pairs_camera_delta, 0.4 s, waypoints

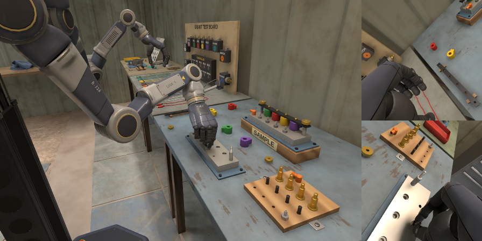R 92 78 722, 6 91 41, 32 37 -87, 0, tips 14 36 124, 17 52 125, 7 45 63, -10 43 56, -22 42 51. L -106 -268 1036, 5 91 41, -99 11 -12, 39, tips 15 -20 124, 21 -75 125, 4 -74 125, -12 -75 122, -27 -77 109. Base. Camera 425, -5 -91 -41

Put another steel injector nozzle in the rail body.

R: position x=+0 y=+5 z=+4 rotation rx=+0.0 ry=-2.1 rz=-0.3 grip=+1 thumb thumb_x=+0 thumb_y=-2 thumb_z=+0 index index_x=+0 index_y=+2 index_z=+0 middle middle_x=+0 middle_y=+0 middle_z=+0 ring ring_x=+0 ring_y=+0 ring_z=+0 little little_x=+1 little_y=+0 little_z=+0 | L: position x=+0 y=+0 z=+0 rotation rx=+0.0 ry=+0.0 rz=+0.0 thumb thumb_x=+0 thumb_y=+0 thumb_z=+0 index index_x=+0 index_y=+0 index_z=+0 middle middle_x=+0 middle_y=+0 middle_z=+0 little little_x=+0 little_y=+0 little_z=+0
